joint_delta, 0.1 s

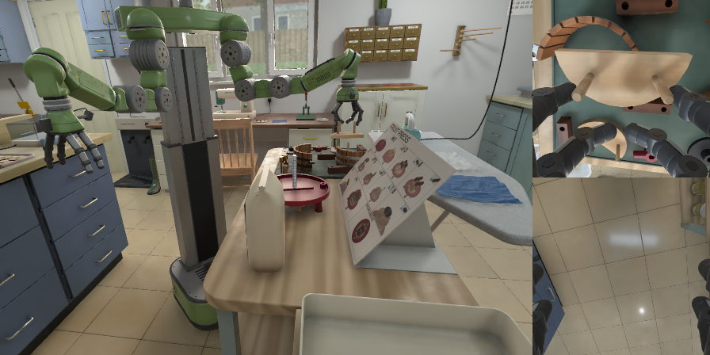R joints 48 3 82 32 108 161 27, 393 -547 216, 0 0 -100, 84 55 0, 126, tips 18 -74 147, 18 74 147, -18 74 147, -18 -74 147. L joints 32 17 65 34 65 -154 85, 520 467 205, 1 1 -100, -62 -78 -1, 75, tips 18 46 146, 18 -44 146, -18 -11 142, -18 11 142. Torso joints 820. Base. Camera 1333 -580 462, -75 55 -37, 60 80 -3

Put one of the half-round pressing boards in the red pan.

Ri500500500m500500500 L437445571473495507565485t500485499i500522497m500501499r500499499 B500500500
